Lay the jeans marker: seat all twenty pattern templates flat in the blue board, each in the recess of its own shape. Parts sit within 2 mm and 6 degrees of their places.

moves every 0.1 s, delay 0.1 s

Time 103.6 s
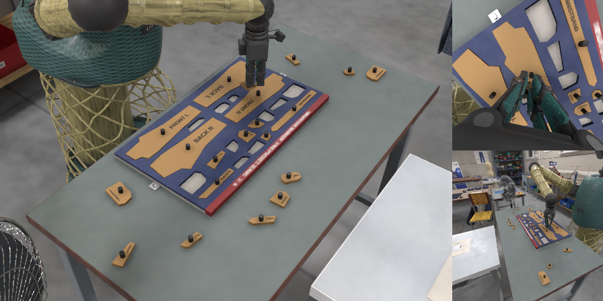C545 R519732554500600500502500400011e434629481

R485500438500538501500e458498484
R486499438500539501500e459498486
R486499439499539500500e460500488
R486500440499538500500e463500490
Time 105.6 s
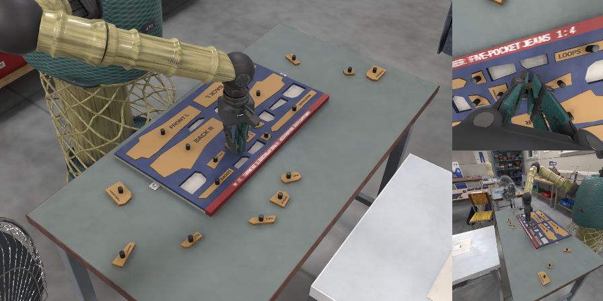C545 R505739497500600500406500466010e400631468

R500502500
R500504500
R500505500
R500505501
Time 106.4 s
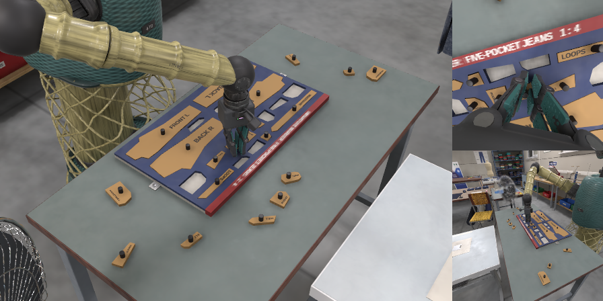C545 R505742497500600500406500466010e401632468

R500500500500500500509
hold
hold
hold
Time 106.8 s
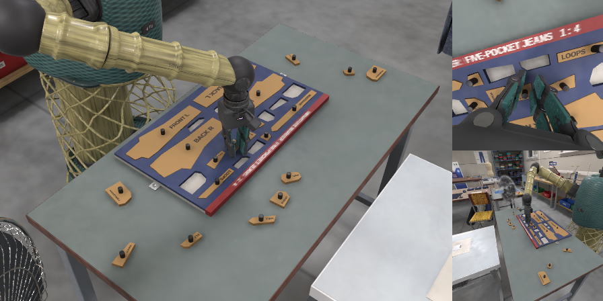C545 R505742497500600500406500466020e401632468

R500496501
R500491501
R500484500e494497501
R500480499500500500512e492497501
R497487493e491499499
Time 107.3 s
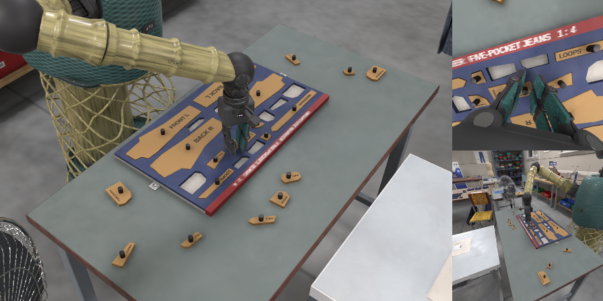C545 R505738497500600500406500466020e399631468

R495496485e489503497
R491500473e484507494
R488500463e478510492
R484499453e473513491
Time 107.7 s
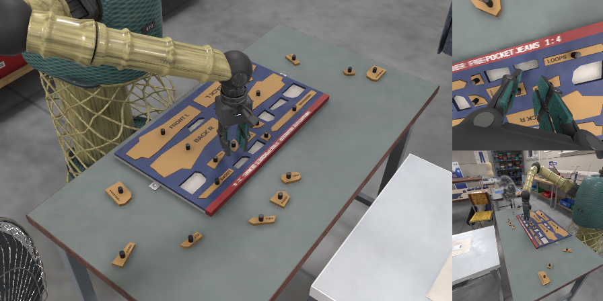C545 R503735491500600500406500466032e394632467

R482500447e471515491
R481500444e472515492
R481499443e475513494
R481499442e477513495
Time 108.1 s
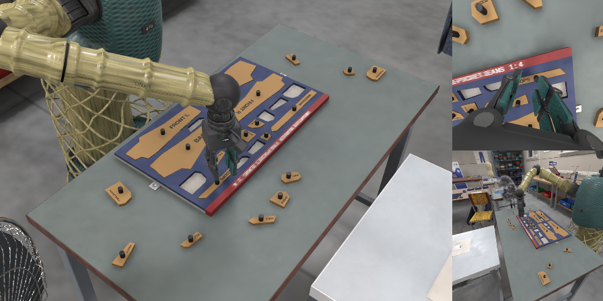C545 R495735468500600501406501466032e381638463

R481499443e480514495
R481500443e483514495
R482500444e487512496
R484502450e492510497
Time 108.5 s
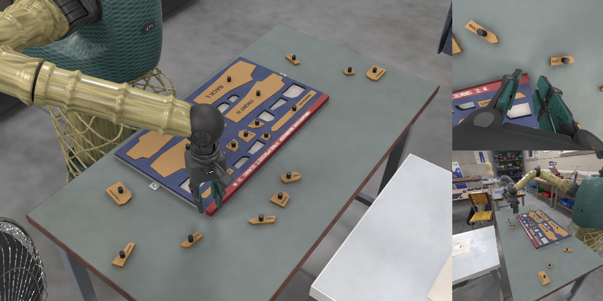C545 R486735443500600501406501466032e372644460

R487505458e495509497
R491510470e499508497
R494512481e500506498
R497508491e501504499
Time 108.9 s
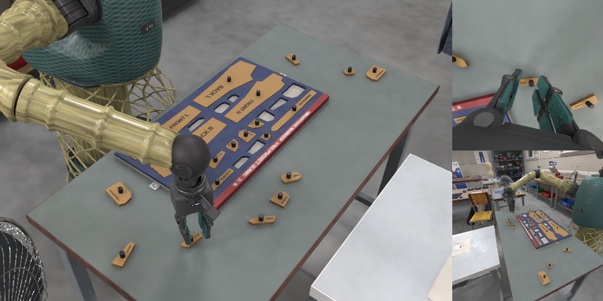C545 R480737424500600501406501466032e369649459

hold
hold
hold
R500500500
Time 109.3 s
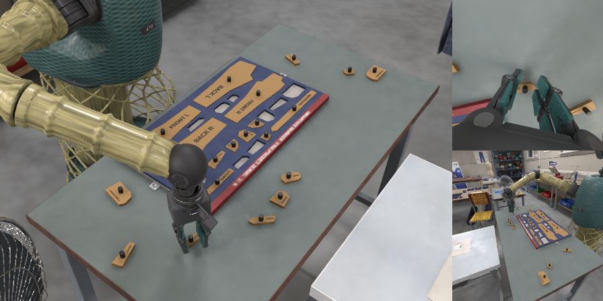C545 R479739422500600500406500466032e369650459

hold
R500502501
R501506501
R501509501
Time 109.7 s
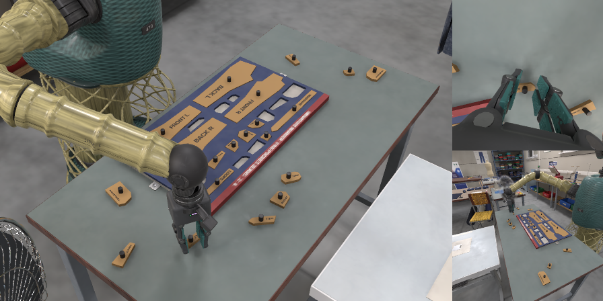C545 R479740422500600500406500466032e369650459

R500509501
R500507501
R500504501
hold
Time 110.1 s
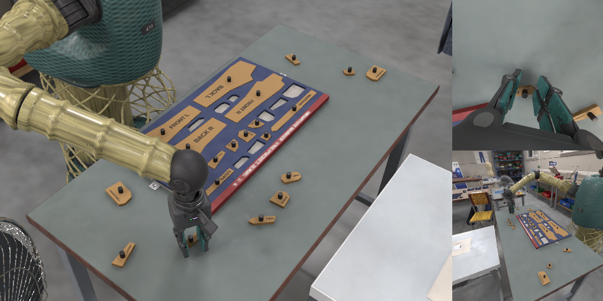C545 R479744422500600500406500466032e370651458

R500501501500500500490
R500501501500500500490
R500501501500500500490
R500501500500500500490
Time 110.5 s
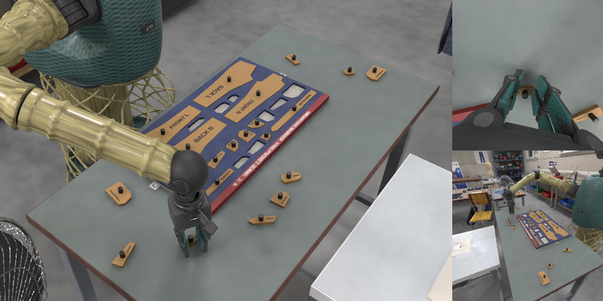C545 R479744422500600500406500466022e370651458

R500500500500500500490
R501500501500500500487
hold
hold
